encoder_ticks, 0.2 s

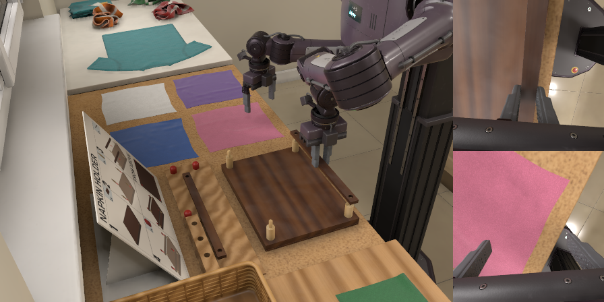R joints -29 -7 19 127 21 -98 24, 270 -338 61, 0 0 -100, -90 -43 0, 110. L joints 82 22 -116 125 -69 -23 101, 258 66 88, 0 0 -100, -100 0 0, 21. Torso joints 795. Base. Camera 763 900 814, -23 -78 -58, -95 32 -5
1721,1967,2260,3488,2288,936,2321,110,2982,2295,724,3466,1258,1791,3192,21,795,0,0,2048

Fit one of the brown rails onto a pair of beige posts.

1721,1967,2260,3488,2288,936,2321,110,2976,2294,719,3460,1264,1784,3186,0,795,0,0,2048
